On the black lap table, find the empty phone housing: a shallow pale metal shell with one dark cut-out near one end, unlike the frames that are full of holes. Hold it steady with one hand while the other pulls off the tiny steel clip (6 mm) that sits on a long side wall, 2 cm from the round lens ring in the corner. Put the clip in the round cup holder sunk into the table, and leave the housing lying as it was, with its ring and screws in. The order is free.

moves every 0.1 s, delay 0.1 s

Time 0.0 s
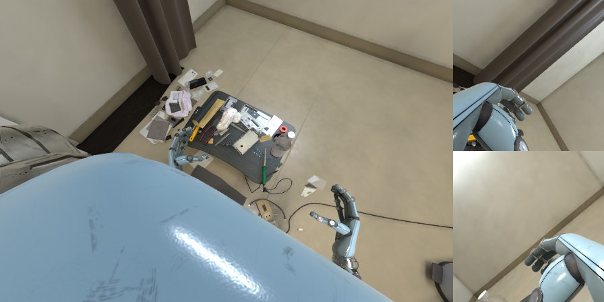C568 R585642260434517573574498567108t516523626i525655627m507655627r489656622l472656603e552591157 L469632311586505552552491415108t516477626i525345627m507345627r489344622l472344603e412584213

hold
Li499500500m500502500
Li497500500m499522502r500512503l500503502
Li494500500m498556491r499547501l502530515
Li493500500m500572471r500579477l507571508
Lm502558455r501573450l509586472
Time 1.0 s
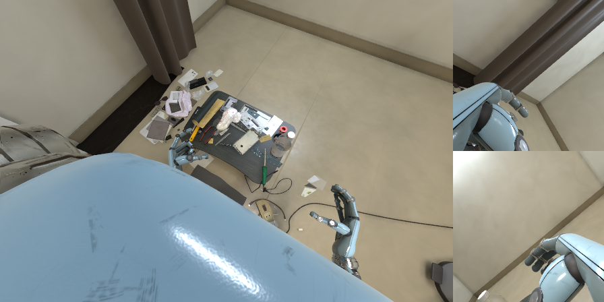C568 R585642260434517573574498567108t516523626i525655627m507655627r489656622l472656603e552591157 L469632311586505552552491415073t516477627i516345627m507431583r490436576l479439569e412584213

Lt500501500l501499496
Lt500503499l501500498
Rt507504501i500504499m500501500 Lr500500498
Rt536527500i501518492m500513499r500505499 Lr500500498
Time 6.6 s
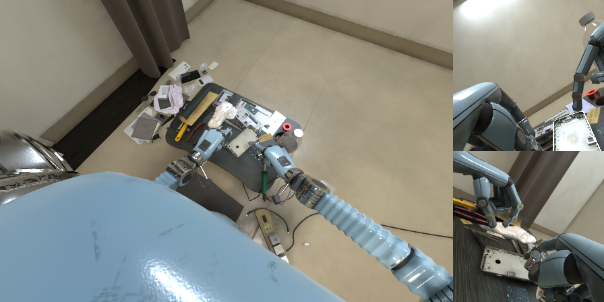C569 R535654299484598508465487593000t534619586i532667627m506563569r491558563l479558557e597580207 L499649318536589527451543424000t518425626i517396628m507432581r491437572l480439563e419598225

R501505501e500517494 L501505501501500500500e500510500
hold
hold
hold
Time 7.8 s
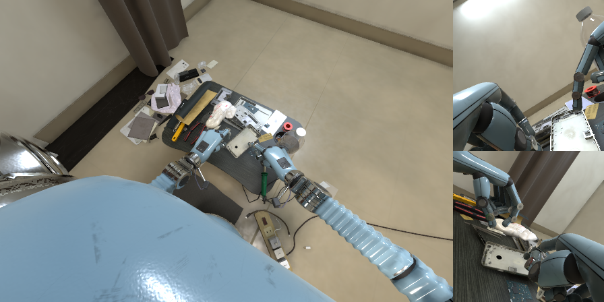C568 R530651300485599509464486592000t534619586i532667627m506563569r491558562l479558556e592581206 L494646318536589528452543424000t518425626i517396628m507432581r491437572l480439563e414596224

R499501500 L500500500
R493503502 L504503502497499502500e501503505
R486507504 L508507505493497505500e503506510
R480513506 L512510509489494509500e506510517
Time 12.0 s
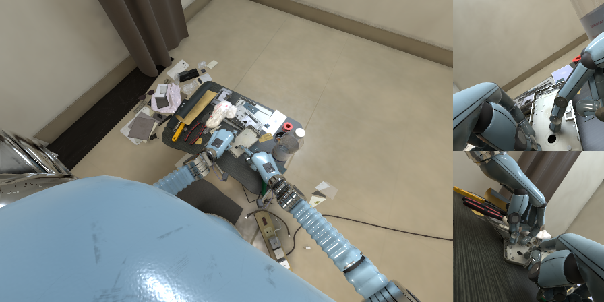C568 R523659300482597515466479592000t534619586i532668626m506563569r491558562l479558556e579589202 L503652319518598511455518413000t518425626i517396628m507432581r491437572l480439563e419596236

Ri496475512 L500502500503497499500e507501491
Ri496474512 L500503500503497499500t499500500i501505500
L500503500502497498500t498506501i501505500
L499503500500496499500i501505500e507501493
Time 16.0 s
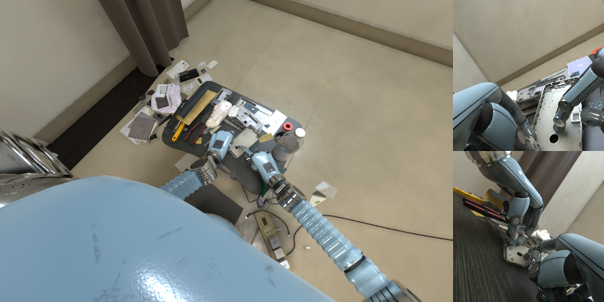C568 R523658300482597515465479591000t534619586i531666627m506563569r491558562l479558556e580589202 L502653319518598510474514405000t517425626i518402626m507430576r491437567l479439558e424598234

L500499503i498492501m500500502l501500502
Ri497479510 L500498503m500500502r500500503l501500502
L500496504i498491502r500500502l500500502
L500494503501501500500i498491502l500500502
L502491502503506501500i498491501m500501502l501500502
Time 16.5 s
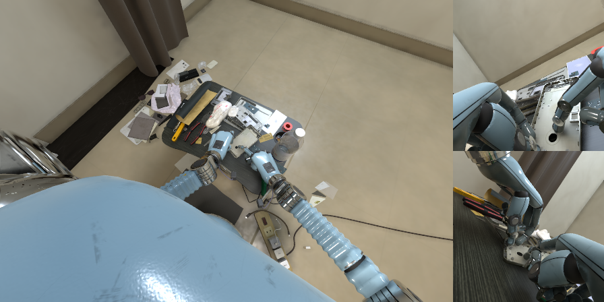C568 R523658300482597515465479591000t534619586i532667627m506563569r491558562l479558556e580589202 L501653319518598509474514404000t517426626i517399627m507430578r491437571l479440561e423598234

L503488501504511501500i498491501e478495520
L504488502504512501500e477494522
Ri497477511 L504490502503510501500
L503492502m500501502
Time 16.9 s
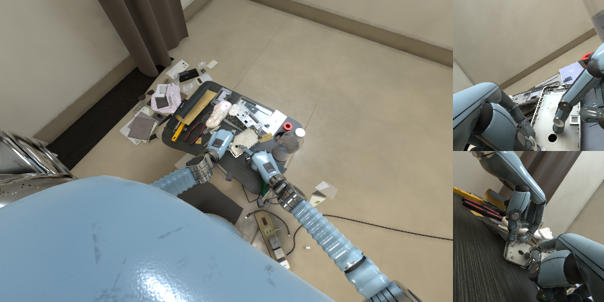C568 R521664302482597516465479591000t534619586i531668627m506563569r491558562l479558556e578595204 L500656321517598510462516409000t517426626i516395628m507430579r491437571l480440562e415602242

Li499495499
Ri498476511 Li499496499
Lt499500500
Li500497499
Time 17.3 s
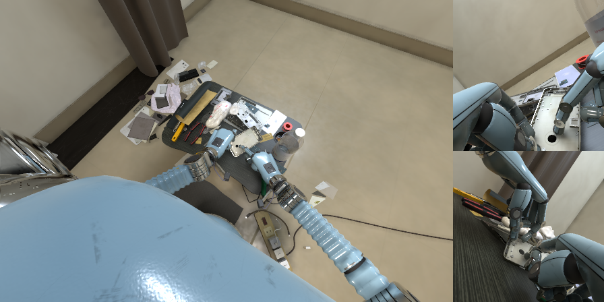C568 R521664302482597516465478591000t534619586i531668627m506563569r491558562l479558556e578595203 L500655321517598510458516411000t517425626i516395628m507430579r491437571l480440562e413601245

Ri498475511
L501498501500500500500
L500500501498499500500t498500500i499497500
L499502501497498501500i499498500m500501502
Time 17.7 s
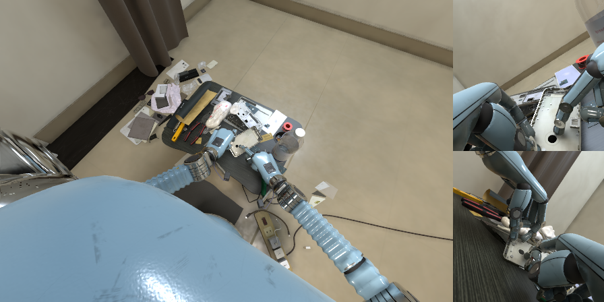C568 R521664302482597516465478591000t534619586i531667627m506563569r491558562l479558556e578595203 L500655321517598509458516411000t517425626i517395627m507430579r491437571l480440562e413601245

L499503500496498501500t499498500i500503500m500501501r499500499l500500499
Ri498476511 L499503500496498501500t500496499i501506499m500502497r499500496l500500497
L498503499497498501500t500494498i501508498m500501496l501500496
Ri497478510 L498505499497498501500t500501500i500501500m500501502r500500501l501500502
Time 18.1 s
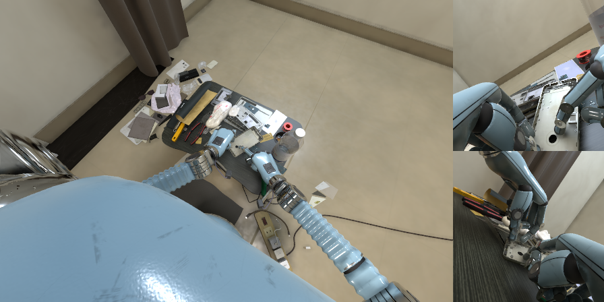C568 R523658300482597516466479591000t534619586i532665628m506563569r491558562l479558556e579589201 L502650319515599504460510409000t516425626i517396627m507430579r490437570l479440561e415596245

L499505500497499501500i500498501m500500502l501500502
Ri497479510 L499503500t499502501l500500502
Lm500501502l500500501
L500501500
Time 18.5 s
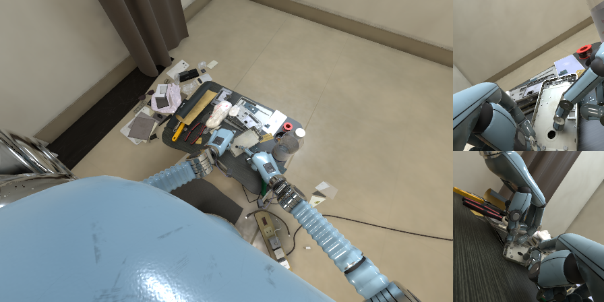C568 R523658300482597516466479591000t534619586i532665628m506563569r491558562l479558556e580589201 L501652318514599501462506408000t517426627i517396627m507430579r490437571l479440562e415596246

Ri497479510
Ri497480509 L500501500499499500500
hold
L500501500500500500500
Ri497481509
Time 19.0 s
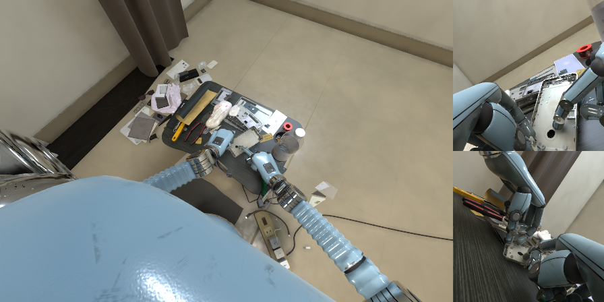C568 R523658300482597516465479591000t534619586i532665628m506563569r491558562l479558556e580589202 L501652318514599501462506407000t516427627i517396628m507430580r490437571l479440562e415596246

hold
hold
Ri497482509
Li499501500
hold
Ri497482509
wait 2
Ri497482508 L500499501
L501497501500501500500
L502496504502508499500
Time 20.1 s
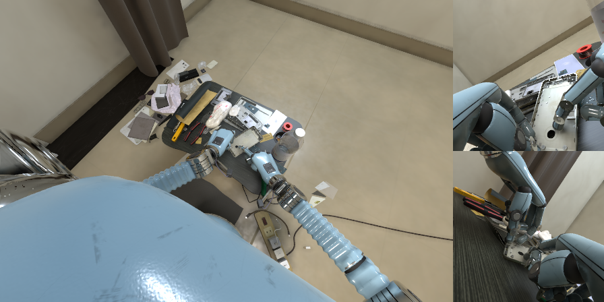C568 R523658300482597515465479591000t534619586i532666627m506563569r491558562l479558556e580589202 L501652318514599501462506408000t517427627i516396628m507430580r490437571l479440562e415596246

L504496507504515497500
L504496508504517496500
L504496507504515497500
Ri497483509 L502498505502509498500
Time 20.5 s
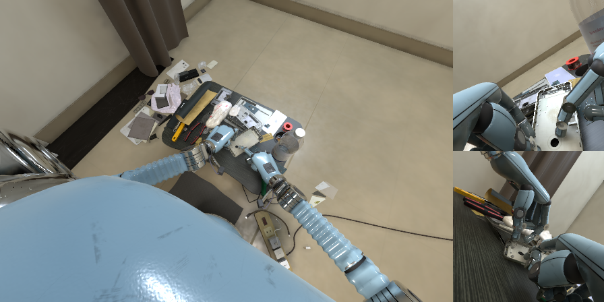C568 R523658300482597515465479591000t534619586i531666627m506563569r491558562l479558556e580589202 L503650321518598503445513418000t517427627i516396628m507430580r490437571l479440562e409592255

hold
hold
hold
Ri498482509 L501501499505500505500
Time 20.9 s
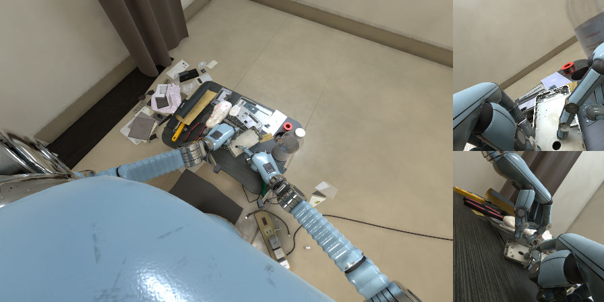C568 R523659300482597515465479591000t534619586i531667627m506563569r491558562l479558556e580589202 L503649322520598503441514421000t517427627i516396628m507430580r490437571l479440562e406590259

L502502497510500509500
L502504496512500511500
L502505496513500512500e514509482
L502504496512500511500
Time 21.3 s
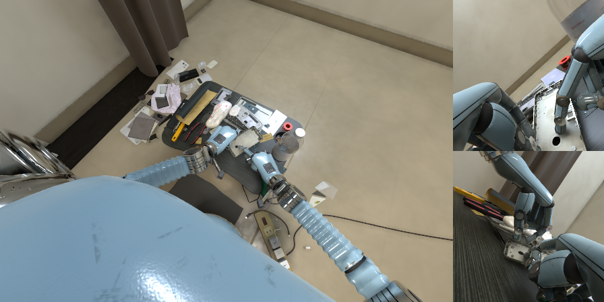C568 R523659300482597515465479591000t534619586i532667627m506563569r491558562l479558556e580589202 L503650322507598517438518423000t517427627i516396628m507430580r490437571l479440562e410593254

L502504496510500509500
L501505498506501506500
L500505500
L500504500500501500500
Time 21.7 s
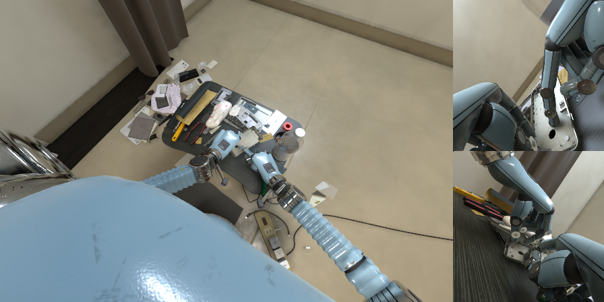C568 R523659300482597515465479591000t534619586i532667627m506563569r491558562l479558556e580589202 L503652321496595530436520426000t517427627i516396628m507430580r490437571l479440562e415596248

L501503500
Ri497482509 L500502500
hold
hold
hold
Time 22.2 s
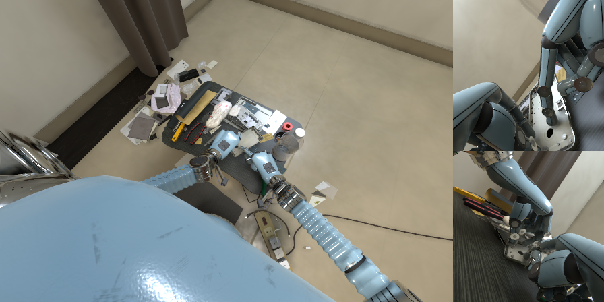C568 R523659300482597515465479591000t534619586i532667627m506563569r491558562l479558556e580589202 L504652321496595530435520427000t517427627i516396628m507430580r490437571l479440562e415596248

L500502501498498501500t500493499i501505500m500501502
L500503502496496502500
L500503502495493502500t500496499i501505500
L500504502495490502500t499499499i500505500
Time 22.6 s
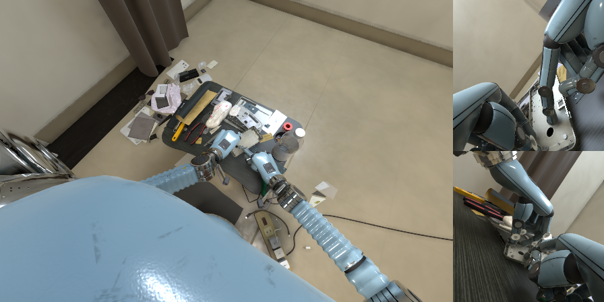C568 R523659300482597515465479591000t534619586i532667627m506563569r491558562l479558556e580589202 L503653321493596526438516423000t517425628i517400628m507428580r490437571l479440562e416596249

L500504502495489501500t499495499i500505500
L499504502496490500500t499500499i500505500
L498504501498493500500
Lt499493498i501504500m499503501
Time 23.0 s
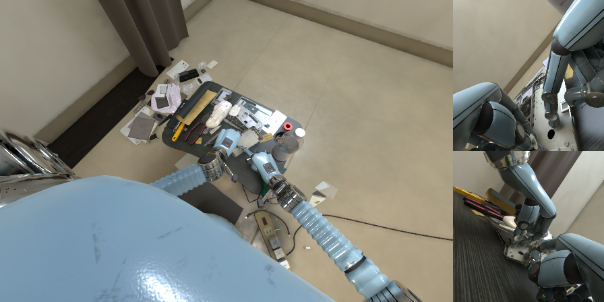C568 R523659300482597515465479591000t534619586i532667627m506563569r491558562l479558556e580589202 L503653322490598519450511414000t517428628i518403627m507428581r490437571l479440562e422599246

Lt499497499
L499504499i501502501
Lt499499499i501500500
Lt499495499i501501500m499500498r500500498l501500498
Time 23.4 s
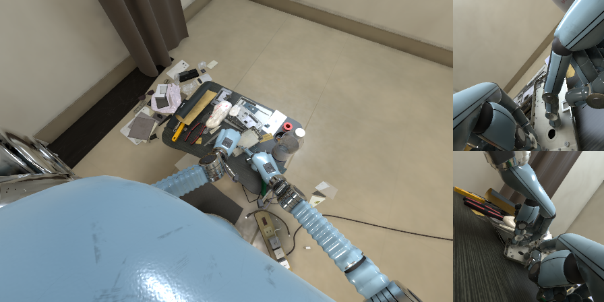C568 R523659300482597515465479591000t534619586i532667627m506563569r491558562l479558556e580589202 L503653322489598519451511413000t518424627i519406627m506431582r490437571l479440562e423599245

Lm499501496r500500496l501500497
Lm500501496l501500496
Lt499496499i500502500m500501496r500500496l501500497
Lm500501496r500500496l501500497
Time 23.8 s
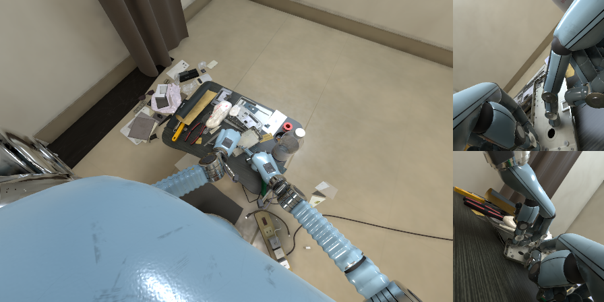C568 R523659300482597515465479591000t534619586i532667627m506563569r491558562l479558556e580589202 L503653322489598519451511413000t517422627i520406627m505430579r491438568l479440559e423599245

Lt499495499i500503500m500501496r500500496l501500497
L500503500i501503500m500501496l500499497
Lm500501496r499499498
Lt500495498m500501496
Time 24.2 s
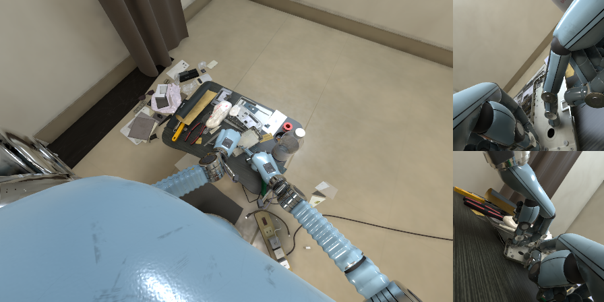C568 R523659300482597515465479591000t534619586i532667627m506563569r491558562l479558556e580589202 L503653322489598519451511413000t517421626i520407626m505429577r491438564l479439555e423599245

Ll501500500
hold
hold
L500503499501500499500t499498499i499501500m500501497r500499500
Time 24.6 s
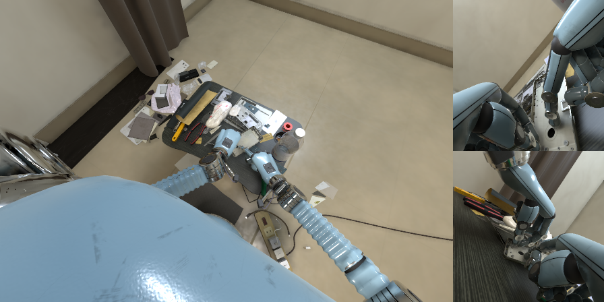C568 R523659300482597515465479591000t534619586i532667627m506563569r491558562l479558556e580589202 L503653322489598519451511413000t517420626i521407626m505430576r490437563l479438555e423599245

L499503499502500498500l501500501
L499503499503500498500m500501497
L499503499503500499500r500499500
Ri498481509 Lt500496499i500502500m501501498
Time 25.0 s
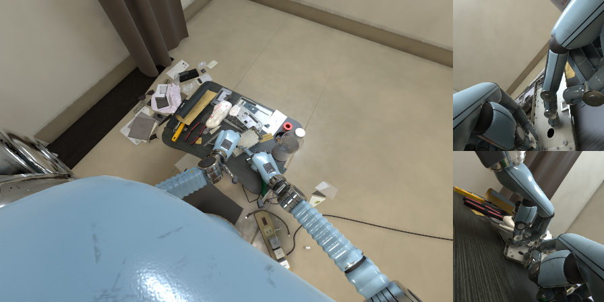C568 R523659300482597515465479591000t534619586i532667627m506563569r491558562l479558556e580589202 L503653321491597522451515414000t517420626i520407626m505431575r491437564l479438555e423599243

hold
Lm501501497
hold
hold
Ri497482509 Li499502500m501502498
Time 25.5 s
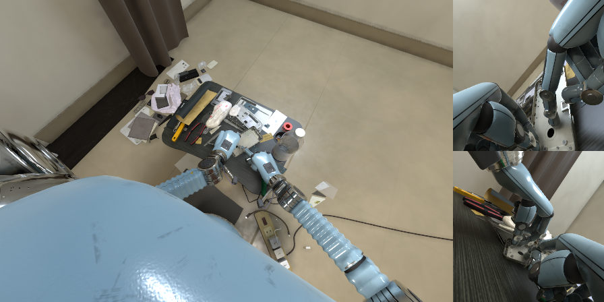C568 R523659300482597515465479591000t534619586i532666627m506563569r491558562l479558556e580589202 L503653321491597523451516414000t517420626i520407627m506430575r491437564l479438556e423599242

Lm502502498r499500500
Ri497483509 Li499502500
L500504500
hold
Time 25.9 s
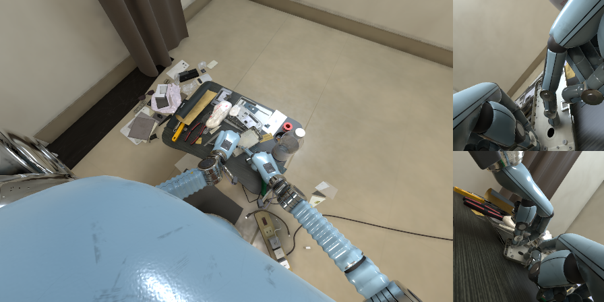C568 R523659300482597515465479591000t534619586i532667627m506563569r491558562l479558556e580589202 L503653321491597523451516414000t518420626i519408627m506430575r490437564l479438556e423599242

hold
L499504501498497496500t498496499
L498504501497494493500
L498504501496493492500
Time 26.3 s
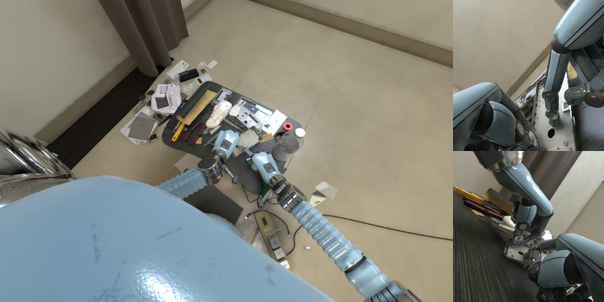C568 R523659300482597515465479591000t534619586i532667627m506563569r491558562l479558556e580589202 L503653321494598521454517413000t518420626i519408627m507429574r490437564l479438556e423599242

L498504501496493493500i500503499
L498504501496493493500
L498504501496493493500e504501495
Lt497496499e502500498
